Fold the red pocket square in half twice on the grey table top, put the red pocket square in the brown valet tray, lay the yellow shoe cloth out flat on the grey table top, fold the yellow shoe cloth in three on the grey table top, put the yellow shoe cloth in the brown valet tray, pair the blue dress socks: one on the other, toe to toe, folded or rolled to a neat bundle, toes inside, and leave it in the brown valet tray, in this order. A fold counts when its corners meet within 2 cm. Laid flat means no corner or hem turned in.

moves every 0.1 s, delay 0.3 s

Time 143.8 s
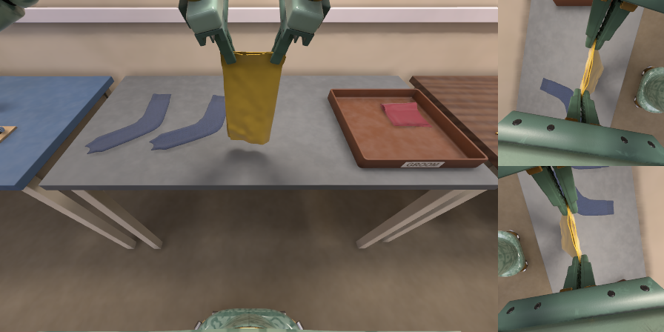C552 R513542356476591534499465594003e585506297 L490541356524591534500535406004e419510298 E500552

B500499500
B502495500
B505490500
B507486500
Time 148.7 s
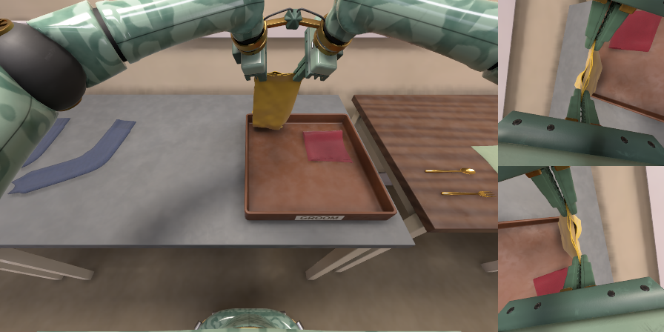C552 R531563373476582551500447585003e597523297 L508563373524582552500553415004e438523304 E500552

R500535463497500500500 L499536463496500500500
R499535463497500500500 L499536463
R500537463497500500500 L500536463497500501500
R500536464497500500500 L500536463497500500500
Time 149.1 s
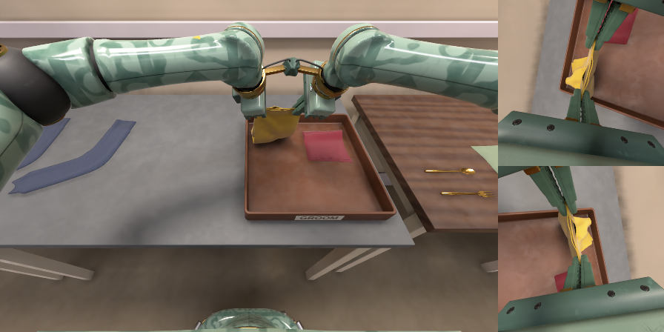C552 R531579357475584548500450587003e605529292 L509578357524584549501550413004e429529304 E500552

R500535464497500500500 L500536463497500500500
R500535464 L499536463497500500500
R500536463498500500500e505515494 L500536463497501500500
R500536463497500500500e504517494 L500536463497501500500
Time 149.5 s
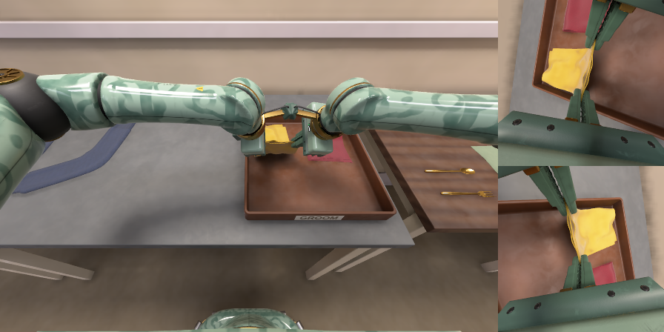C552 R531594342475586545500454589003e610536289 L508594342524586546501547412004e425535303 E500552

R499533466497500500510 L500533465497500501507
R499520477498500500508 L500520477
R500507489499500500509 L500507489499500500513
R501501495 L499501495
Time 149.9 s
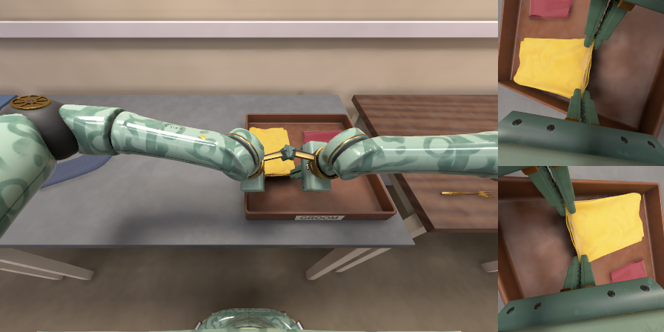C552 R531610326475587542500457590006e613544286 L509609326524587542500543410004e425544303 E500552

R500500495499499499500 L499500495498500500500
R500500492492499500500 L500500492492500500500
R500500488484500500500 L500500489485500500500
R500500487480500500500 L500500487481500500500
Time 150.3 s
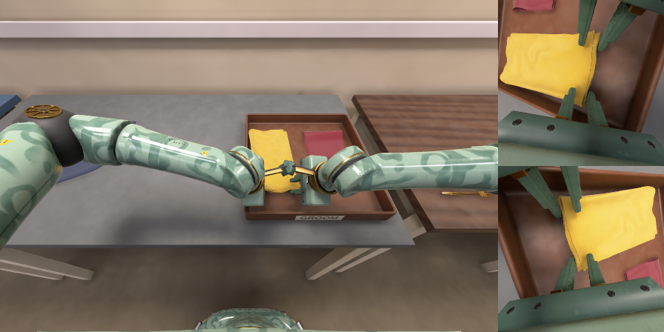C552 R532613321475588541500458591022e614547284 L509613321524588541501542409022e425548302 E500552

R499496487481500500500 L500496487481500500500
R499478491488500500500 L500478492488500500500
R500458496 L499458497
R503451497499500499500 L493451497499500501500
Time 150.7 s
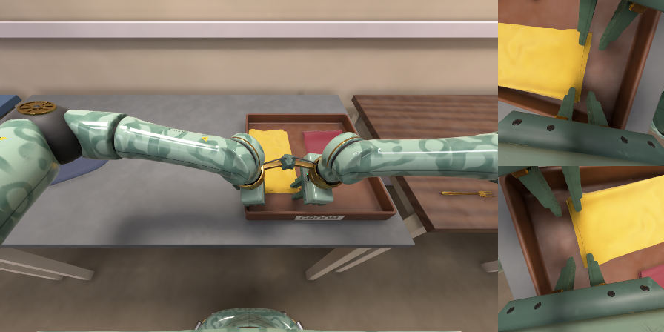C552 R532614316476595520500479598022e613544286 L509613316524595521501521402022e425546302 E500552

R507454496499500498505 L484455496499500502505
R514468494498500497500 L468468494498500503500
R520481491497500496505 L455482491497500505505
R522489489497500495500 L448489489497500506500
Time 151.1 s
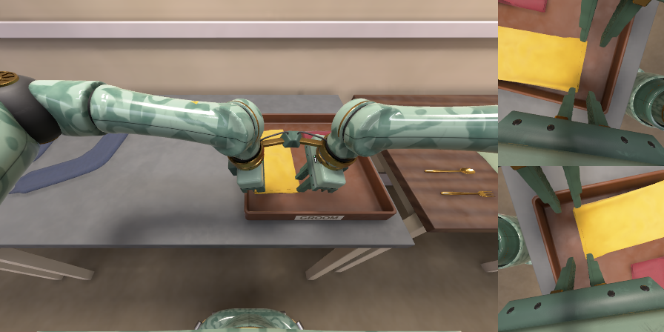C552 R532597315476596513500486599022e613535286 L507597315524596514501514401022e423536303 E500552

R523490489497500494505 L447491489497500506504
R523490490497500494500 L447491489497499506500
R524491490497500494504 L447491489497499506504
R524491489497501494500 L447491489497500506500
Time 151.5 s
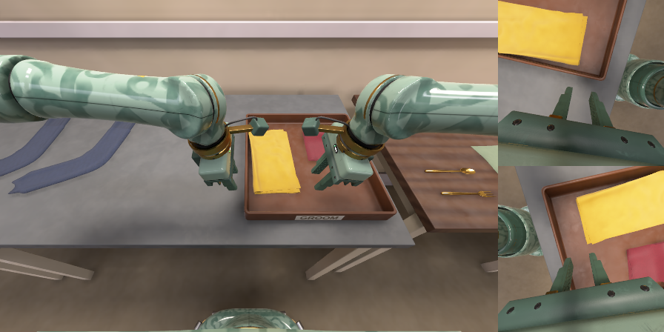C552 R541589311482598510499490600037e618528282 L488589311518598510500510401037e409527298 E500552

R524491489497501494505 L447491489497500506505
R523490489497500494500 L447491490497500506500
R524490489497500494504 L446491490496499507504
R524491489497501494500 L447491489496499507500
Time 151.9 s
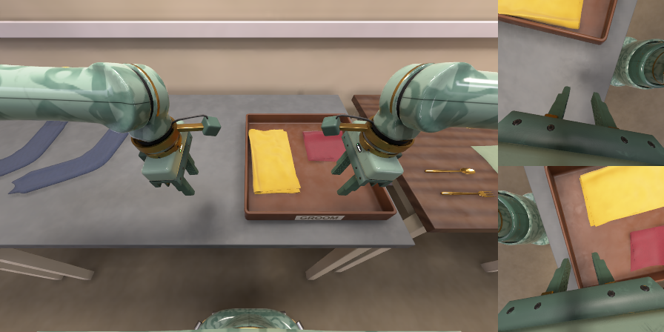C552 R551585306490599505499495600046e622525276 L466585306511599506500506400046e392524287 E500552

R522492490497501495500 L451491489497500506500
R514494494 L468495493
R506498498499500498500
R502500500 L498500500
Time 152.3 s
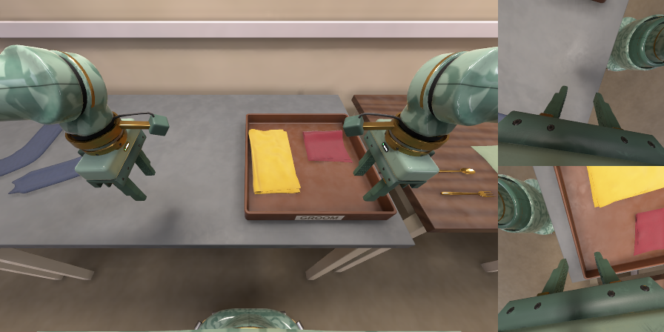C552 R561581302498600501500499600050e626522270 L444581301503600501500501400050e378522273 E500552

hold
hold
hold
B501501501
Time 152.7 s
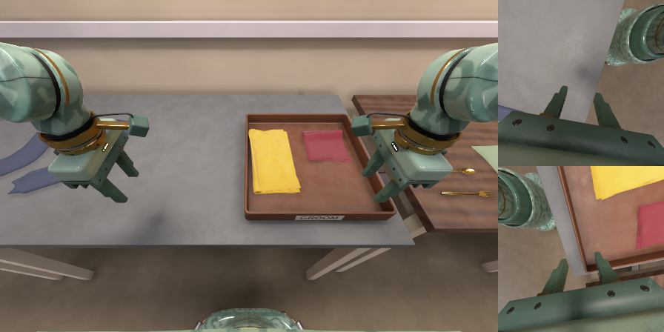C552 R563580301500600500500500600050e627522268 L438580300501600500500500400050e374523266 E500552

B502505502
B505512504
B507519507
B509525510
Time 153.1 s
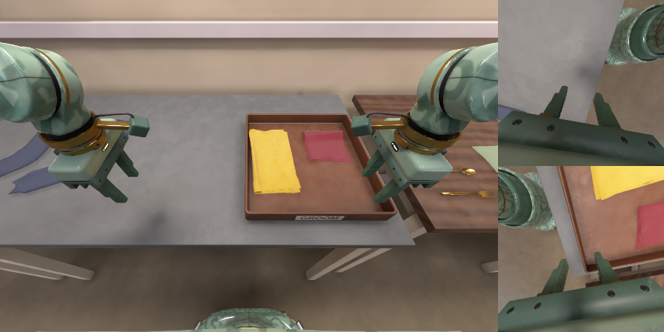C552 R563580301500600500500500600050e627522268 L438580300500600500500500400050e374523267 E500552

B512531512
B514536514
B516542517
B518547519
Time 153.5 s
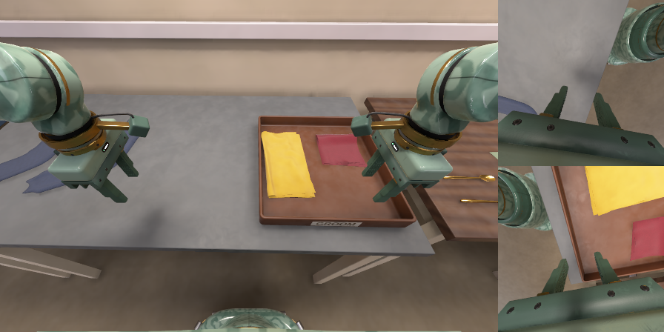C552 R563580301500600500500500600050e629522267 L438580300500600500500500400050e376523267 E500552

B520552520
B521556522
B522560523
B523563525
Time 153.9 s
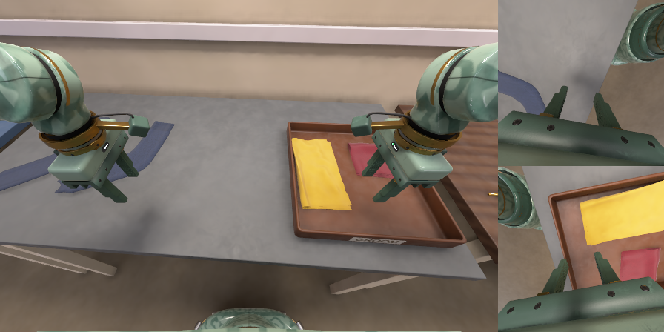C552 R563580301500600500500500600050e631522266 L438580300500600500500500400050e377523266 E500552

B524565526
B525567526
B526568526
B526569527
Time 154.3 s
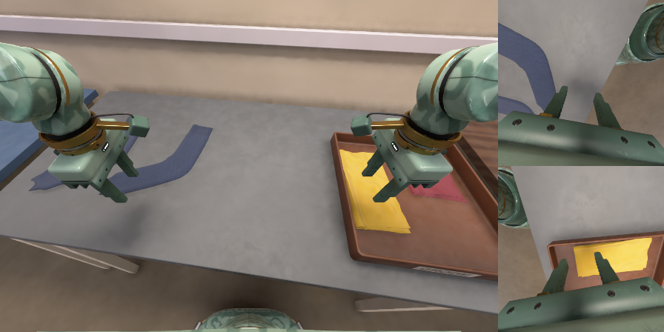C552 R563580301500600500500500600050e632522265 L438580300500600500500500400050e378523267 E500552

B526569527
B525568527
B525567527
B524565526
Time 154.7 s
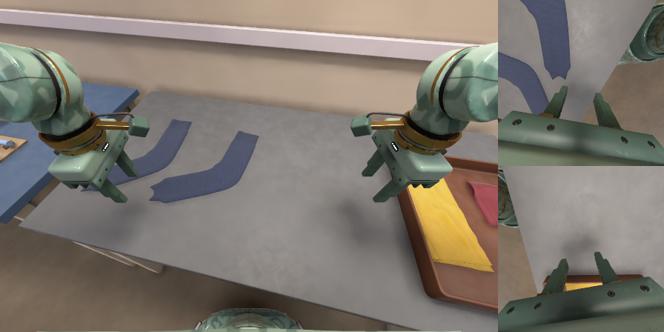C552 R563580301500600500500500600050e632522265 L438580300500600500500500400050e378522266 E500552

B523563524
B522560523
B521556522
B520551520
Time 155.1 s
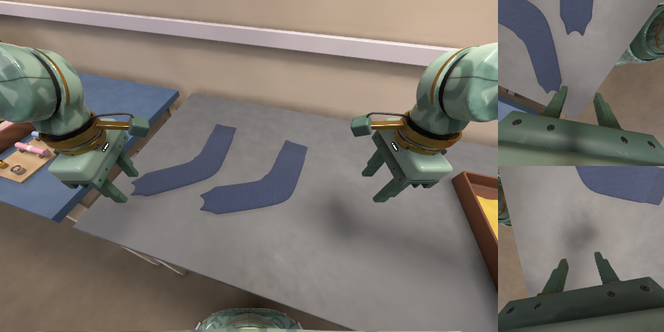C552 R563580301500600500500500600050e632521265 L438580300500600500500500400050e378522266 E500552

B518547518
B516542517
B514537515
B512531512
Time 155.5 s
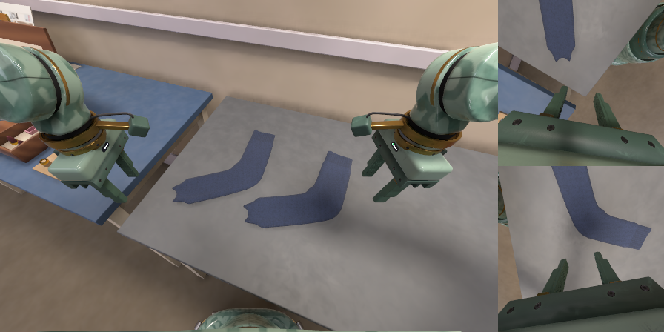C552 R563580301500600500500500600050e631522266 L438580300501600500500500400050e377523266 E500552

B510525509
B507518507
B505512505
L501499499
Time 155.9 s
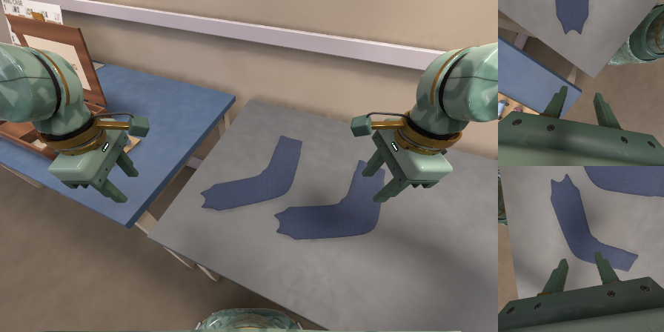C552 R563580301500600500500500600050e629522267 L438580300501600500500500400050e376523266 E500552

hold
hold
hold
hold
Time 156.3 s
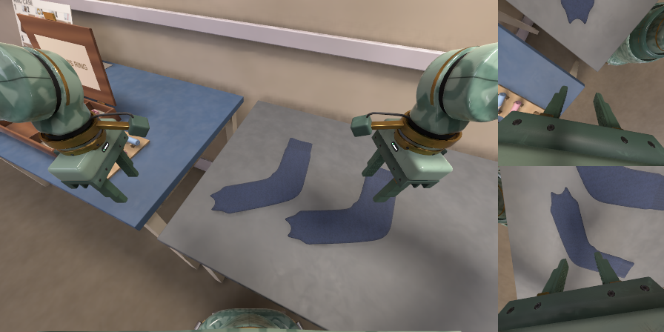C552 R563580301500600500500500600050e628522268 L438580300501600500500500400050e374523266 E500552

hold
hold
R511505508500493500500 L523505497
R521510517500486500500 L545511496
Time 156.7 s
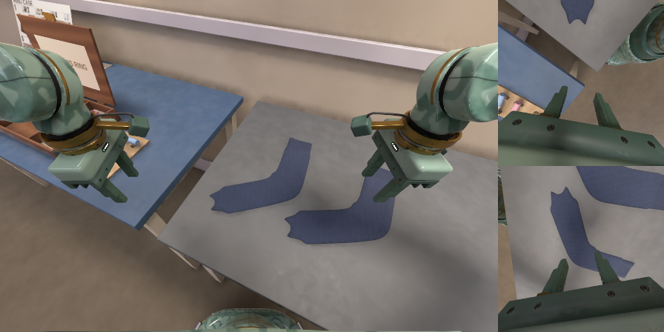C552 R563580301500600500500500600050e628522268 L438580300500600500500500400050e374523267 E500552

R526514521500483500500 L555513496
R526513521500483500500 L555512495500499500500
R525512521501483500500 L554512494
R525512521501482500497 L554513494
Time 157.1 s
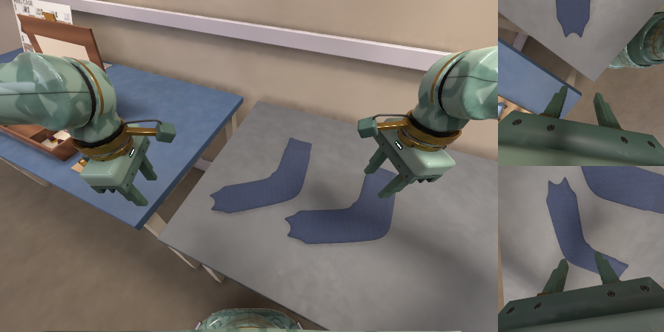C552 R569583306500600499487501599050e629524266 L450583299500600500500500400050e380521275 E500552

R525512521501482500500 L555513495
R525512520501483500500 L555513495500499499500
R525512520501483500500 L554513494
R525512521501483500500 L555512494500500499497
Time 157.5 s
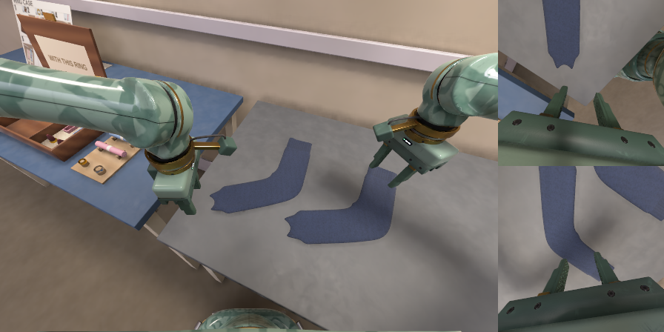C552 R579589315500600499461501592047e630529264 L474589297499600500501500400050e400520292 E500552

R524512521501483500500 L555512495
R524512521501483500500 L555513495501499499500
R524512521501483499500 L554513495
R525512521501483499500 L555512495
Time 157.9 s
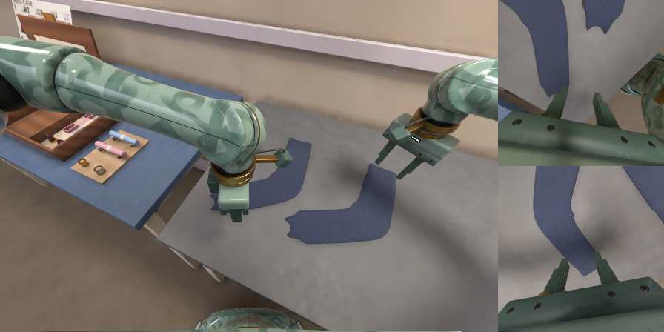C552 R590595324499600500439500579047e631533264 L497594296499600500502500400047e424522302 E500552

R524512521501483500500 L555512495
R523511519501484500500 L551512495
R514507512501490500500 L532507497
R504502504 L512502499
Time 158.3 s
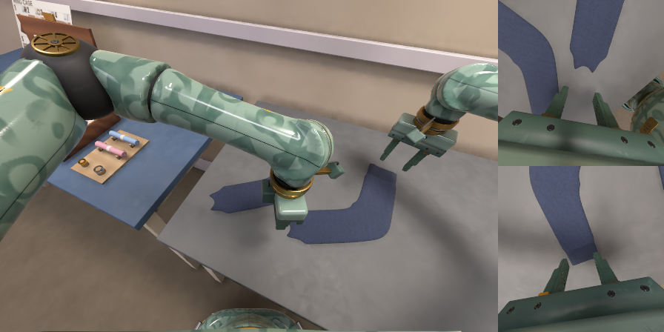C552 R601600333500600499421500561047e629536267 L520600294499600500502500400047e448526304 E500552

hold
hold
L500499500500499500500
hold
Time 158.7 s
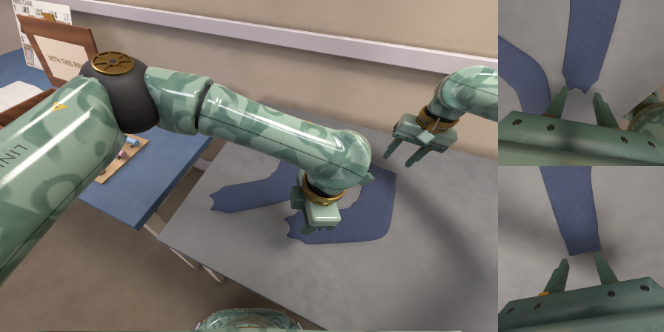C552 R606603338499600500414500551047e628538269 L531603293500600500503500400047e462530302 E500552

R499499500 L500500499500500500500
R499498501
hold
hold
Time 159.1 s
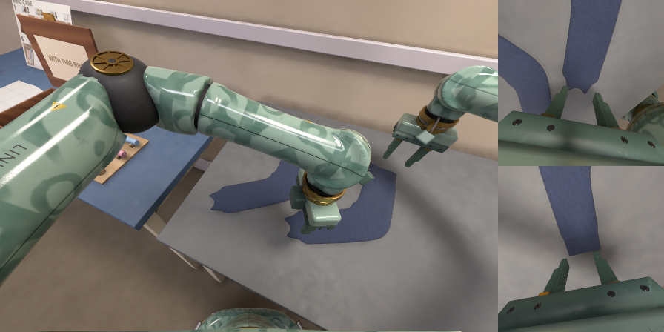C552 R606603338500600500414499551047e628538269 L531602293500600500503500400047e462530302 E500552

L499499500
hold
R496511497 L503510501
R491531493500499500500e499507501 L510530502500499500500
R491540492 L512540502
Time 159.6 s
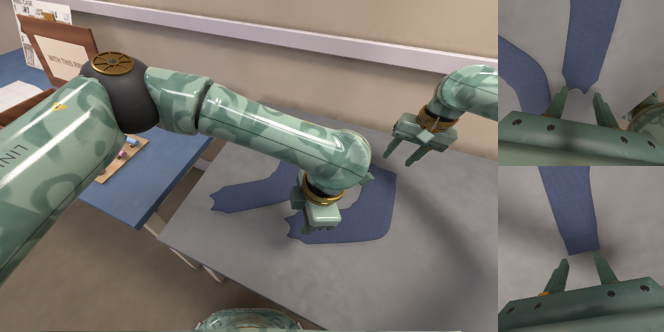C552 R606603338500600500414499551047e628538269 L531603293500600500503500400047e462530302 E500552

R495533495500499500500 L508534501
R498519497 L502520500
R499507498 L500508500
R500503499500500500497 L500504500500500500497
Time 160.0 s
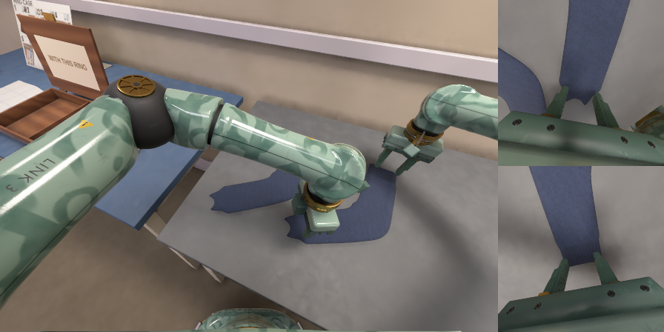C552 R603613336500600500414500551047e627540270 L534613294499600500504500400047e466537301 E500552

R500503500500500500496 L500504500500500500496
R500503499500500500490 L500504500500500500490
hold
L499504500500499500497
